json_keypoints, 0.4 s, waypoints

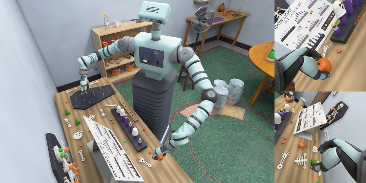R 421 -350 250, 0 0 -100, 91 42 0, 45, tips 12 11 104, 20 68 105, 5 68 105. L 546 279 65, 0 0 -100, -68 74 0, 40, tips 13 -12 105, 20 -64 105, 5 -64 106. Base. Camera 994 382 957, -67 -37 -65, -47 88 -2
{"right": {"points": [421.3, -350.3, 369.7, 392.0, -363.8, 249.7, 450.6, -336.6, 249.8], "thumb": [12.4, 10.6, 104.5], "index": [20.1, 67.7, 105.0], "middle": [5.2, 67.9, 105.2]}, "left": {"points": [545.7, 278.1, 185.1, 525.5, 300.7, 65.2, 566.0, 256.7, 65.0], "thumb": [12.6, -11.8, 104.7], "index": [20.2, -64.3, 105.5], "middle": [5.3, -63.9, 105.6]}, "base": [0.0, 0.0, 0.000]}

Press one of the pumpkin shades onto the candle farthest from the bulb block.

{"right": {"points": [421.4, -350.6, 369.2, 391.9, -364.1, 249.2, 450.8, -336.9, 249.2], "thumb": [12.6, 9.9, 104.4], "index": [20.1, 67.8, 105.0], "middle": [5.1, 68.0, 105.1]}, "left": {"points": [567.3, 238.6, 220.3, 548.0, 250.7, 100.3, 587.0, 227.3, 100.3], "thumb": [12.6, -14.5, 104.8], "index": [20.2, -63.3, 105.4], "middle": [5.3, -61.1, 105.1]}, "base": [0.0, -0.2, 0.000]}
